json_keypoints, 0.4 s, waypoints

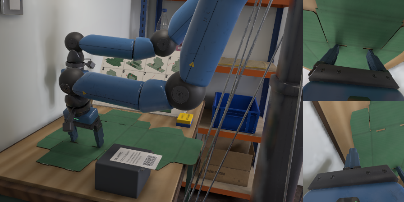R 615 -101 88, 0 0 -100, -100 9 0, 0. L 475 85 30, -2 -37 -93, 100 -10 1, 85. Base. Camera 85 902 437, 21 -93 -28, -97 -24 7
{"right": {"points": [614.9, -101.1, 208.3, 624.8, -101.8, 88.3, 604.9, -100.0, 88.3]}, "left": {"points": [478.0, 129.2, 141.7, 527.5, 79.8, 30.9, 423.0, 90.1, 29.4]}, "base": [0.0, 0.0, 0.000]}

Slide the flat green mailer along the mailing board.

{"right": {"points": [614.8, -101.0, 208.4, 624.7, -101.7, 88.4, 604.8, -99.9, 88.4]}, "left": {"points": [469.1, 128.5, 137.1, 516.3, 77.4, 25.9, 411.1, 90.3, 25.9]}, "base": [0.2, 0.1, 0.000]}
